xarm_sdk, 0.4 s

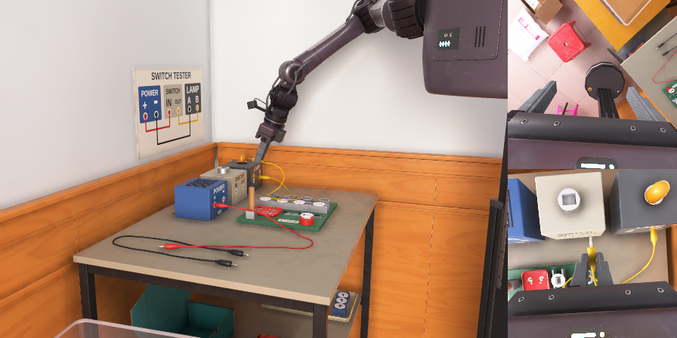R 293 -649 138, 26 -29 -92, -66 -75 5, 11. L 487 202 522, 0 0 -100, 0 -100 0, 110. Base. Camera 814 724 413, -34 -92 -21, -94 34 0
right.set_servo_cartesian([292.8, -649.4, 138.2, 176.9, -22.9, -39.8])
right.set_gripper_position(84)
left.set_servo_cartesian([487.4, 201.6, 522.5, -179.9, 0.1, 0.0])
left.set_gripper_position(850)
base.move(0.0, 0.0, 0.0)

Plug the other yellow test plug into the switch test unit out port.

right.set_servo_cartesian([297.6, -652.2, 63.3, 180.0, -15.5, -40.8])
right.set_gripper_position(0)
left.set_servo_cartesian([487.0, 201.8, 522.6, -180.0, 0.2, 0.0])
base.move(-0.1, 0.1, 0.0)
